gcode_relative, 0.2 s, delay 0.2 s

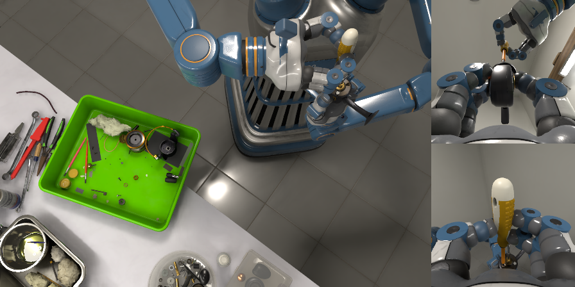R 431 -174 462, 16 98 11, 98 -14 -16, 12, tips 0 -18 107, 15 17 109, -15 16 109. L 429 -136 318, 6 -19 98, 48 -85 -19, 22, tips 0 23 115, 16 -22 116, -15 -23 117. Camera 687 -402 901, -31 4 -95, 14 99 0

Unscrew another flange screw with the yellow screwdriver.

T1 G91 G1 X0.0 Y0.0 Z0.0 A0.0 B0.0 C0.0 S0.0
T2 G91 G1 X0.6 Y-0.2 Z-0.6 A0.0 B0.0 C0.0 S7.3
